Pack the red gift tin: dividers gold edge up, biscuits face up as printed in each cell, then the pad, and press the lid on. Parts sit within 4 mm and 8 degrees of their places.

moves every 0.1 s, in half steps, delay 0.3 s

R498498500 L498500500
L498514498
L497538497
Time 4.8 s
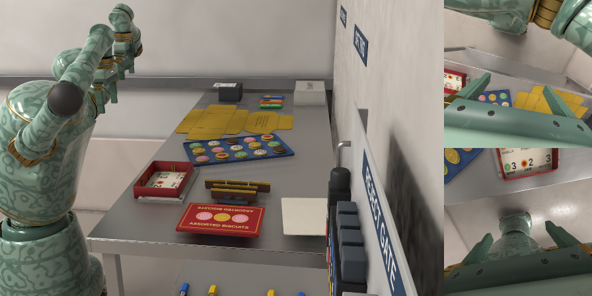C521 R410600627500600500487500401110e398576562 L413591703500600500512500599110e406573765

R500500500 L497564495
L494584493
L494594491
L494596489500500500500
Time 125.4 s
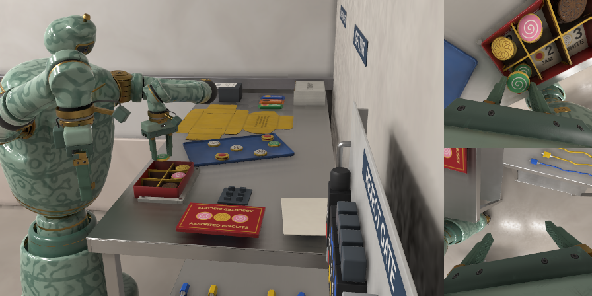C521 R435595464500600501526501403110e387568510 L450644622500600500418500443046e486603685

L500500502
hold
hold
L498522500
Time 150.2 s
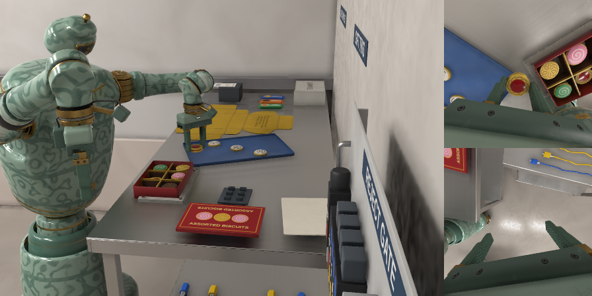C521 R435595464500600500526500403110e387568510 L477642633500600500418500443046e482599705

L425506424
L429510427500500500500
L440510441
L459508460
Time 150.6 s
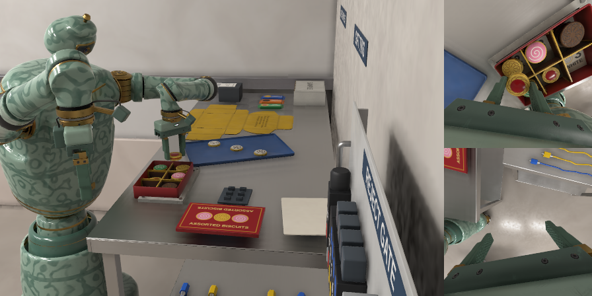C521 R435595464500600500526500403110e387568510 L460643617500600500418500443046e487601683

L479506480
L492506493
hold
hold
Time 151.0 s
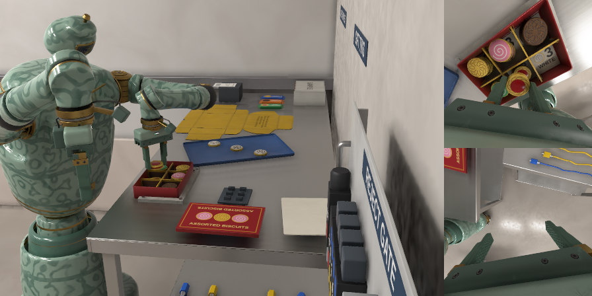C521 R435595464500600501526501403110e387568510 L447645604500600500418500443046e485603664

hold
L498520500
L498538500
L498540500
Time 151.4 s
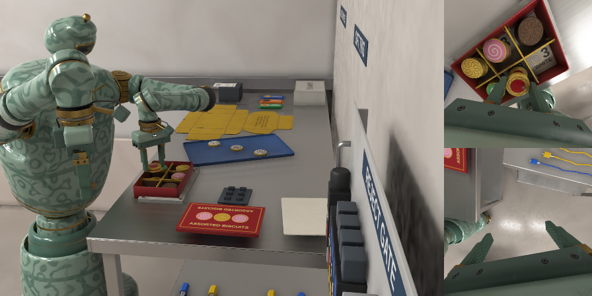C521 R435595464500600501526501403110e387568510 L446646603500600500418500443046e485604663

L498532500
L498518500
hold
hold
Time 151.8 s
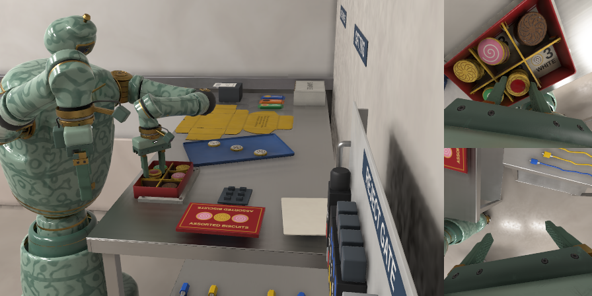C521 R435595464500600501526501403110e387568510 L446652603500600500418500443046e485608663

hold
L500498500500498500504
hold
L498498500500500500500
hold
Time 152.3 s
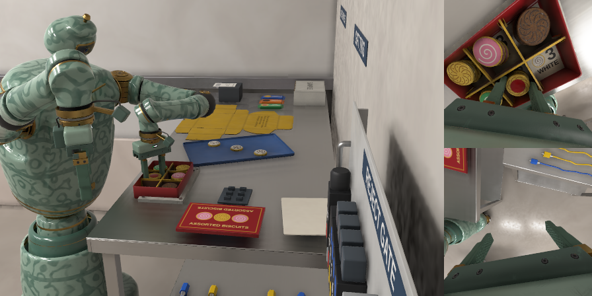C521 R435595464500600501526501403110e387568510 L446654603500600500418500443046e484609664

L498486500
L500462502
L512446516e505472515
L533448540e511472551
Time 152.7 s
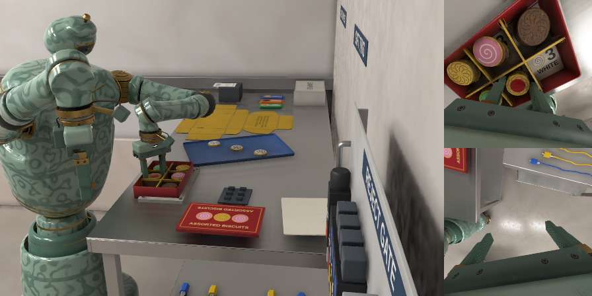C521 R435595464500600501526501403110e387568510 L446654603500600500418500442050e484609664

L554466562e509476582
L565484574
L568494578
L566498578500500500500
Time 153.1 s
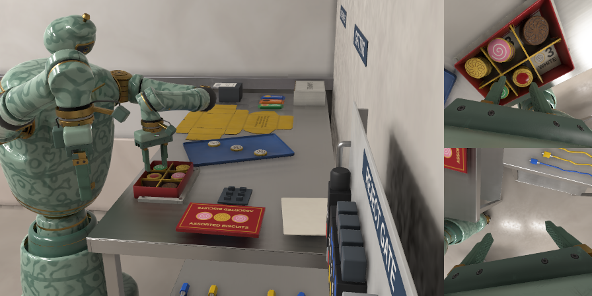C521 R435595464500600501526501403110e387568510 L449645607500600500418500442050e486604668

L568500578
L568500578
L567500576
L567498576500500500500
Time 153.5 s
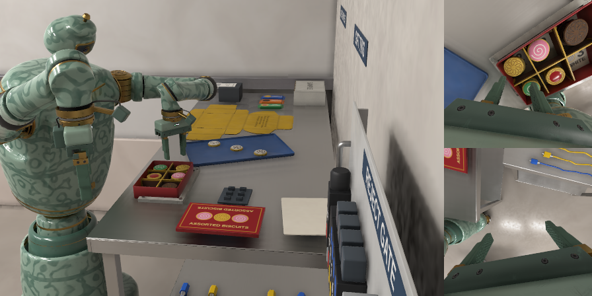C521 R435595464500600501526501403110e387568510 L464643623500600499418500442050e485601691

L570498577
L568500578
L567500576
L569500575
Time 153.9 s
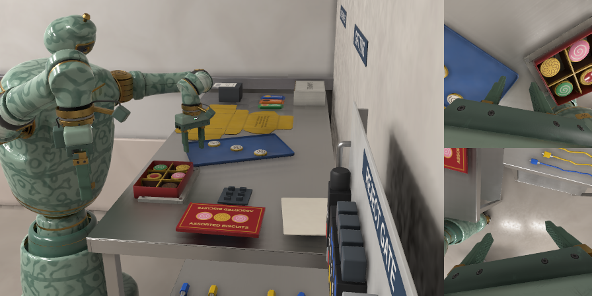C521 R435595464500600501526501403110e387568510 L479643639500600500418500443050e479598711

L570500577
L568502578
L567510576500500498500
L564524570
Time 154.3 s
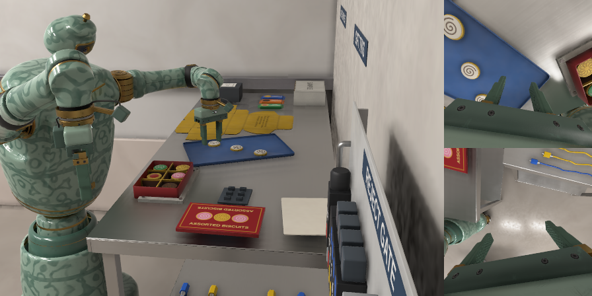C521 R435595464500600501526501403110e387568510 L494643656500600500418500443050e471596724

L554532560
L540530543
L521522524
L508512509
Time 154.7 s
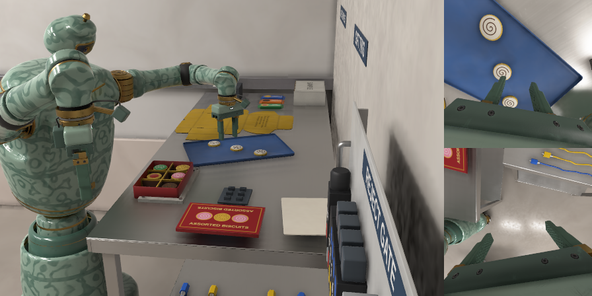C521 R435595464500600501526501403110e387568510 L508646672500600500418500443050e466596731

L500506500
hold
hold
L500498500
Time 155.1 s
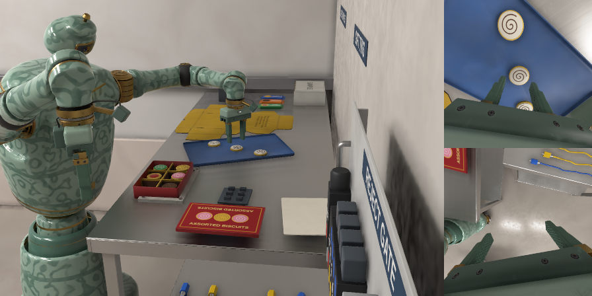C521 R435595464500600501526501403110e387568510 L514651678500600500418500443050e465597732

hold
L500506498500498500504
L501518496
L501526494
L499526496
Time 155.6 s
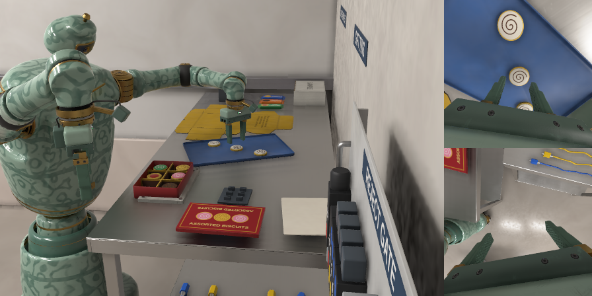C521 R435595464500600500526501403110e387568510 L514652678500600500418500443050e465597732

L500520500
hold
hold
L498498500
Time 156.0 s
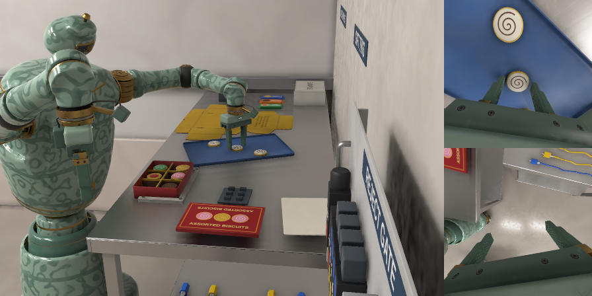C521 R435595464500600501526501403110e387568510 L514657677500600500418500442054e465598731

hold
L498500500498500500497
hold
L498498500500500500497
hold
L500498500500500500497
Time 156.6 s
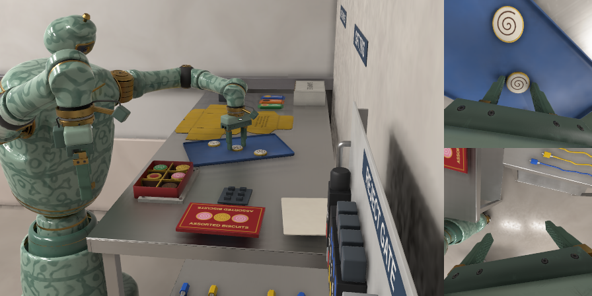C521 R435595464500600500526501403110e387568510 L514658677500600500418500442054e465599731

hold
hold
L498500500500500500497
L498486500
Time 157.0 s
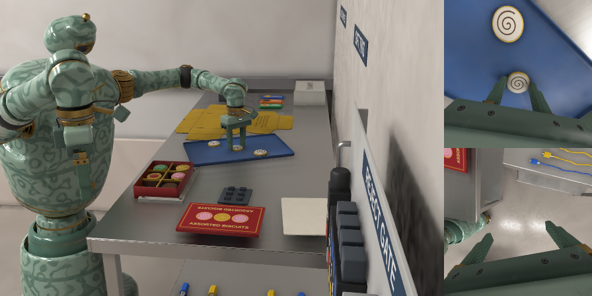C521 R435595464500600501526501403110e387568510 L514658677500600500418500442047e465599731

L498462502
L492438491
L475426471
L458436448
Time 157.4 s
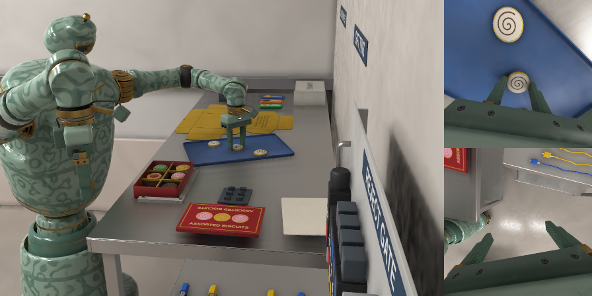C521 R435595464500600500526501403110e387568510 L514657677500600500418500442046e465598731

L445464432
L436486420
L431498417502502502500
L431500415
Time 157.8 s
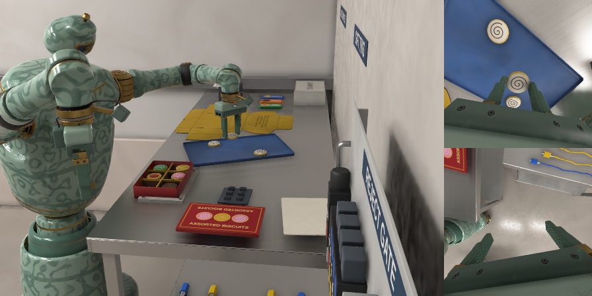C521 R435595464500600500526500403110e387568510 L508642669500600499419500442046e467596730

L433500414500500500500
L433500416
L433500416e537504433
L433500416
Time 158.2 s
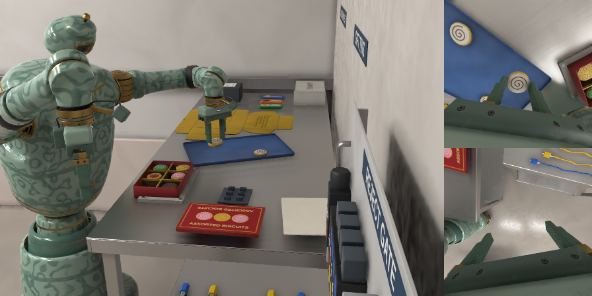C521 R435595464500600500526501403110e387568510 L494642651500600501418501442046e473597721

L433500416
L433500416
L433500416
L435500416500500500500
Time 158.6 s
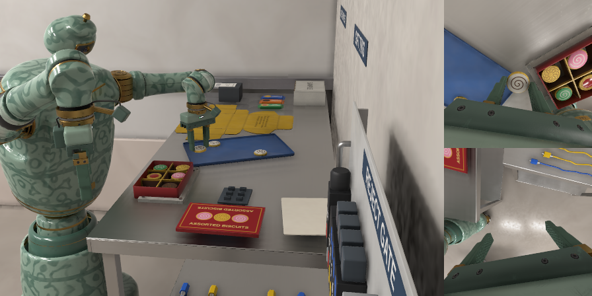C521 R435595464500600500526500403110e387568510 L480642633501600500418500442046e481598707

L433500416
L435500416
L433500416
L435502416
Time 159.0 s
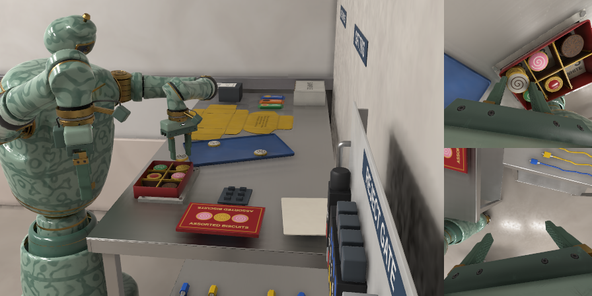C521 R435595464500600500526500403110e387568510 L465642615500600500418500442046e486600685

L435506416e477514394
L443510426
L455510444
L474508467
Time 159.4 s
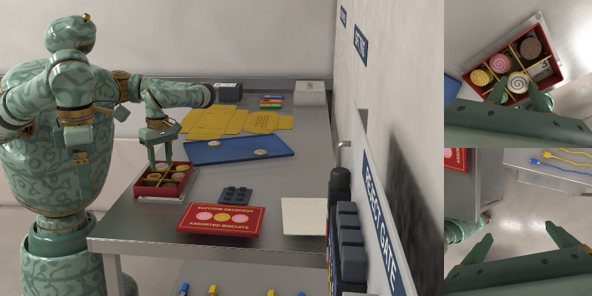C521 R435595464500600500526500403110e387568510 L453642599500600500418500442046e485601662

L489506486
L497504497
hold
hold
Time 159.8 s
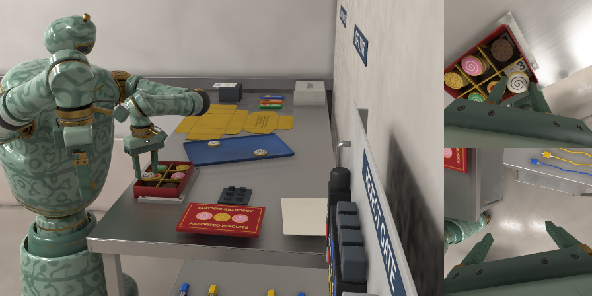C521 R435595464500600500526501403110e387568510 L443645586500600500419500442046e480603647

hold
L502516502
L502532500
L500540500
L498542500
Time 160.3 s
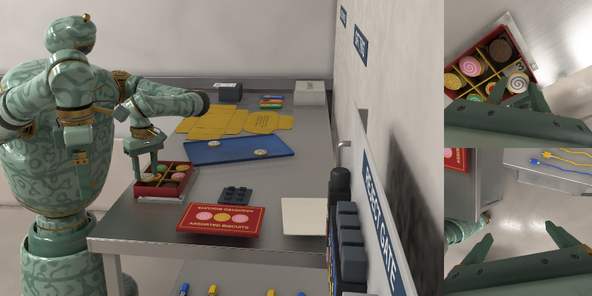C521 R435595464500600501526501403110e387568510 L443645586500600500418500442046e480604647

L500536502
L500526502
L498512500
hold
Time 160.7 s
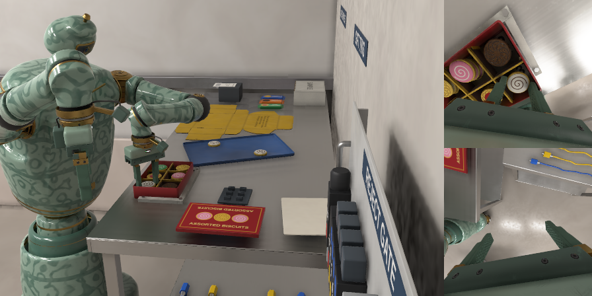C521 R435595464500600501526501403110e387568510 L443653586500600500418500442046e480609648

hold
L500500500
hold
hold
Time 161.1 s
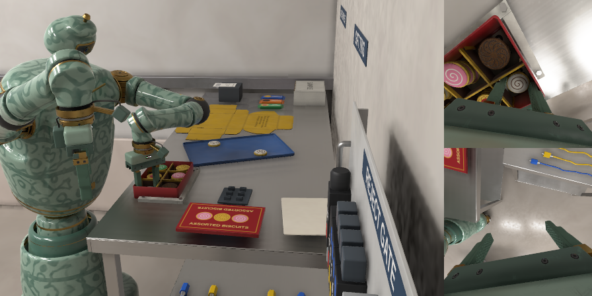C521 R435595464500600501526501403110e387568510 L443657586500600500418500442046e480611648

L500500502500500500505
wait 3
L498480500
L498448500
L508432519
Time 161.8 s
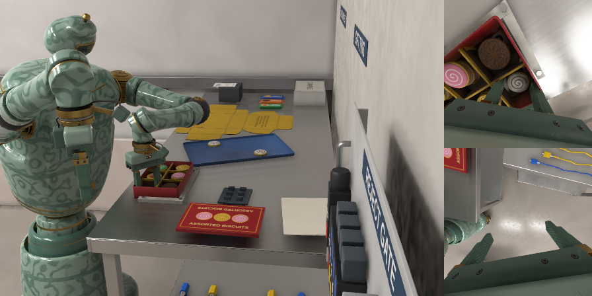C521 R435595464500600501526501403110e387568510 L443657586499600499418499442051e480611648

L527440549e519466543
L547462576e527482578
L556484588e525492599
L560496591e519494608
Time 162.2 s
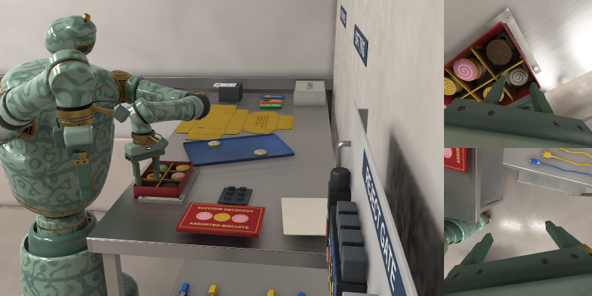C521 R435595464500600501526501403110e387568510 L444648587500600499418499442051e481605649

L560498591e510494612
L558500592
L560500591
L560500591
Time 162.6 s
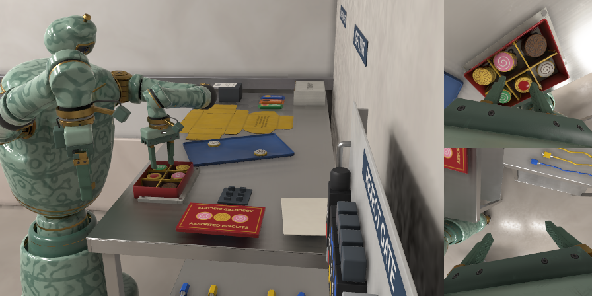C521 R435595464500600501526501403110e387568510 L455643604500600499418499442051e486603668

L558500592
L555500593
L549498594
L543498597500500500500
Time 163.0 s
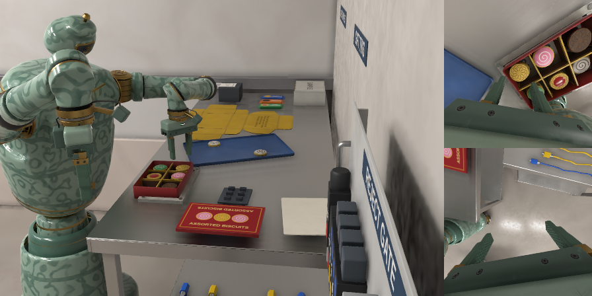C521 R435595464500600501526501403110e387568510 L467643621500600499418499442051e485601693

L538500600
L532502604
L526502605
L521500606
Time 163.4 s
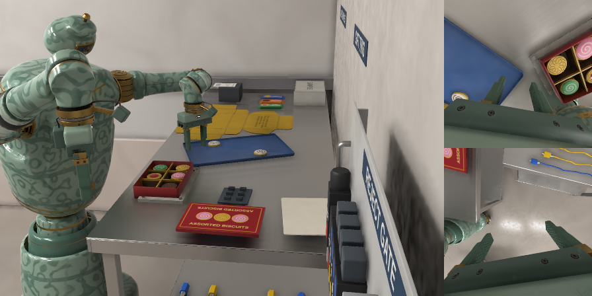C521 R435595464500600501526501403110e387568510 L480643643500600499418500442051e477598716

L519502606
L520510602
L523524597500500500500
L522532583
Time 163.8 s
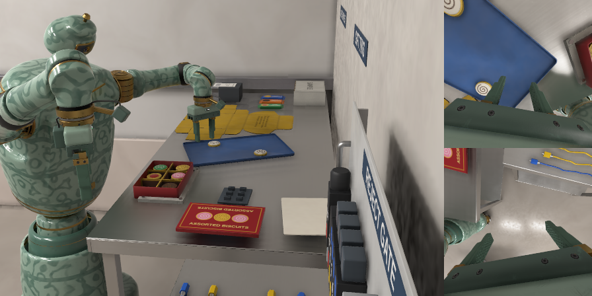C521 R435595464500600501526501403110e387568510 L486643666500600500418500443051e462596734

L519530559
L513522532
L507514513
hold
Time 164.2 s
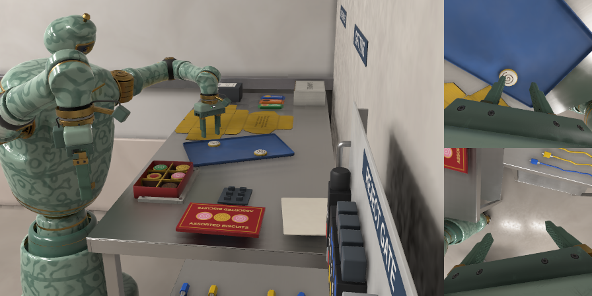C521 R435595464500600501526501403110e387568510 L491648687500600500418499443051e447593745

hold
L498500498
hold
hold
